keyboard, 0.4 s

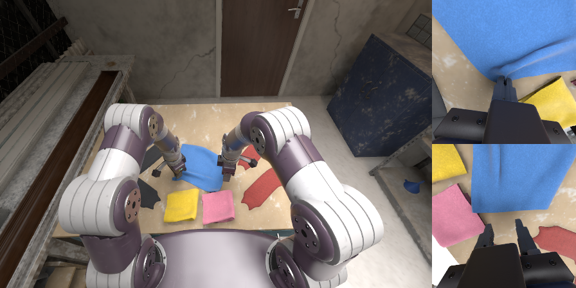R 46 703 388, -6 100 1, 11 -1 99, 45. L -171 746 407, -1 100 0, 65 0 -76, 4. Base. Head 0 52. Camera 1596, 0 79 62, 100 0 0

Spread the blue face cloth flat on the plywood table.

R> d10 r9 w1 i1 e13 j3 L> x2
